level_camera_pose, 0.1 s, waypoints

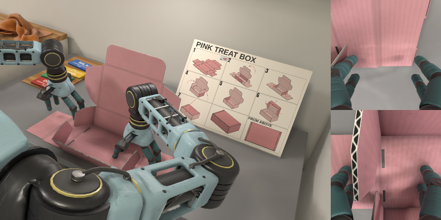R -14 619 676, 0 100 1, -90 0 44, 112, tips 19 -66 131, 19 66 131, -19 66 131, -19 -66 131. L -275 592 865, 7 99 15, -90 0 43, 96, tips 19 56 131, 19 -56 131, -19 -57 131, -19 56 131. Base. Camera 633, 6 54 84, 99 -11 0
R497655419500600501410500544112t500500500i500500500m500500500r500500500 L431648466507599515410500543096t500500500i500500500m500500500r500500500 B500500500

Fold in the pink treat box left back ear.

R497657418500600500410500544100t500503501i500499501m500497501r500505502 L436648458504600508410500543097t500500501i500499500m500499500
